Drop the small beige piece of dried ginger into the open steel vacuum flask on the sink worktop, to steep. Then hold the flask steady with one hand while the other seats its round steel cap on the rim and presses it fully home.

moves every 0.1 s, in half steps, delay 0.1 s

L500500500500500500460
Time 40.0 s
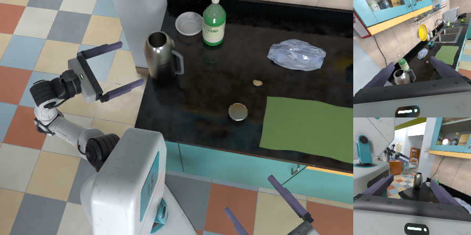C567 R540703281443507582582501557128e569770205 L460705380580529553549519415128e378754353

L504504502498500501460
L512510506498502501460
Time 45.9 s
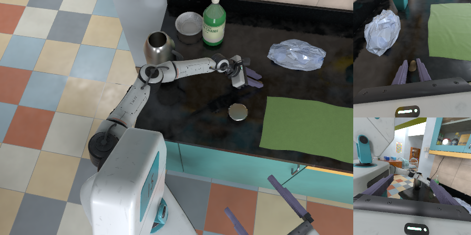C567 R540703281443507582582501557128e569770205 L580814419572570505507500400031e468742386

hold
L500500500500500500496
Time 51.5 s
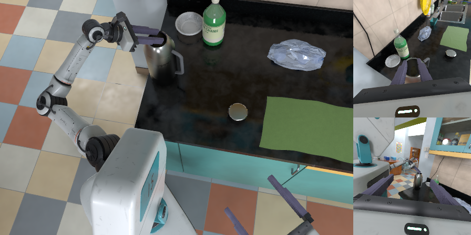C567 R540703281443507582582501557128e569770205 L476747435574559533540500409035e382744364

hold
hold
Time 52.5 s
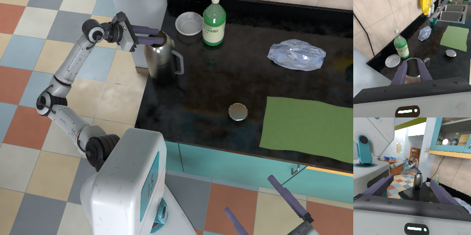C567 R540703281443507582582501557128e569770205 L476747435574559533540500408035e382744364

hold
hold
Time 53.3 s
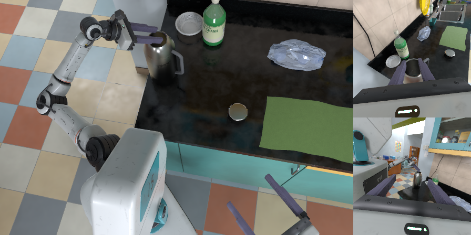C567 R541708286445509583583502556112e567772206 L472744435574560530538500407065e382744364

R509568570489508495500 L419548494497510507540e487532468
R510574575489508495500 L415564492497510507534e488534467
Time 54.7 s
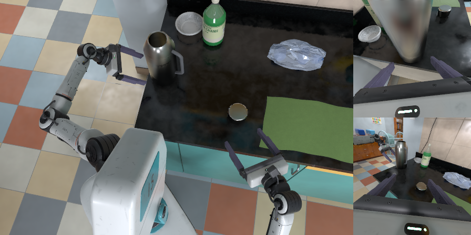C567 R548764341465537586593503537112e556783226 L452802431570571510514500401128e381759353

R511574573489508495500
R512574575489510495500 L500500500500502500500
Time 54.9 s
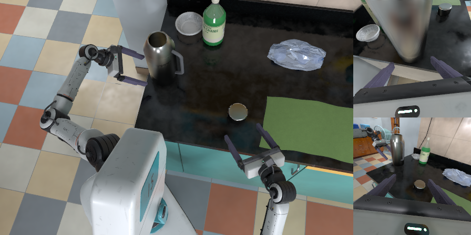C567 R550772349468541585594502534112e555783231 L452803431570571510514500401128e381759353

R514574574491510494500e479500552
R514572574491510494500 L500498500500500500500
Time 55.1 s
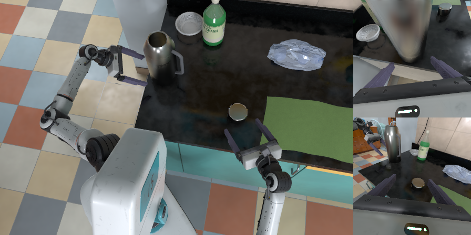C567 R551780357471545585595502531112e553783236 L452803431570571509513500401128e381758354

R512570571489510495500
R510562562492508496500
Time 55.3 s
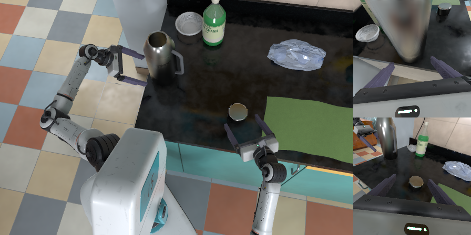C567 R552788365475548584596501528112e551782242 L452802431570571510513500401128e381758353

R509550550494508495500
R509534536495506496500
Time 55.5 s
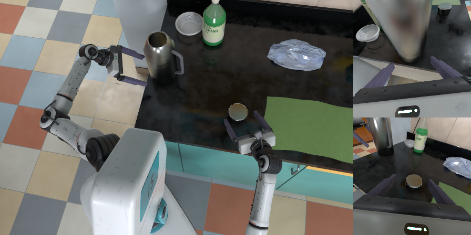C567 R553795372477551583597501526112e549781247 L452803431570571510514500401128e381758353

R505520521
R504510509
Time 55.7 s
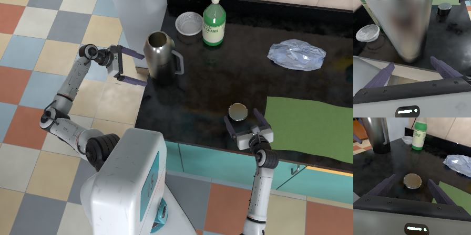C567 R553798375479553582597500525112e549780249 L452802431570571510514500401128e381758353

R502502503500502500500
hold
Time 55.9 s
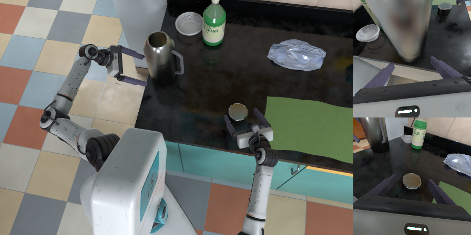C567 R554799376479553582597500524112e549780249 L452802431570571510514500401128e381758353

hold
hold
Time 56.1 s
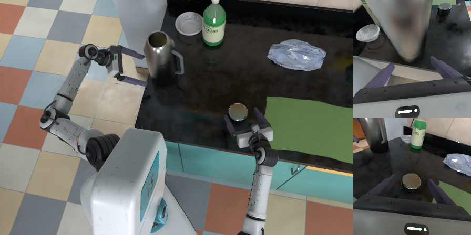C567 R554799376480553583597500524112e549780249 L452802431570571510514500401128e381758353

R500504503 L507502500
R499510508 L517504503
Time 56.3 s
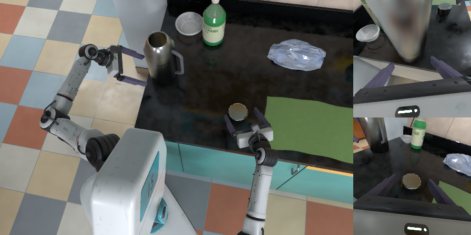C567 R554799376480553583597500524112e549780249 L452803431570571510514500401128e381758353

R497520517 L531506505500498500500
R495526524 L541508505
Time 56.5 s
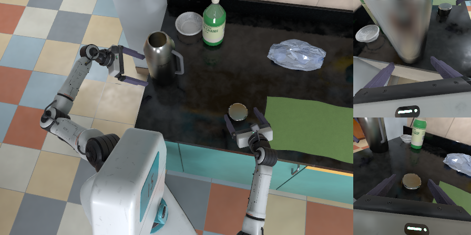C567 R554800377480553583597500524112e548780251 L455803431570571510514500401128e382758355

R492534530 L545510504500498500500
R492538530 L544510506e513504515
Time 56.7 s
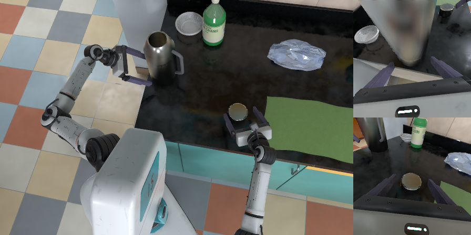C567 R553803380480553583597500524112e546779253 L459804432570571510515500401128e383758357

R494536526 L541508505e513504515
R497530520 L536506506e512500516
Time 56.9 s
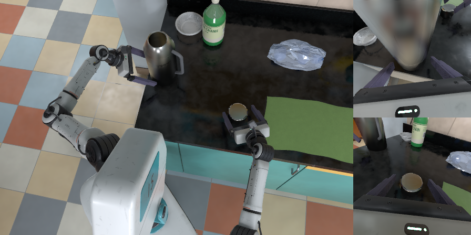C567 R552808383480553582597500524112e545778256 L464805432570571510515500401128e384758358

R498522514 L528504504
R499512508 L517504503
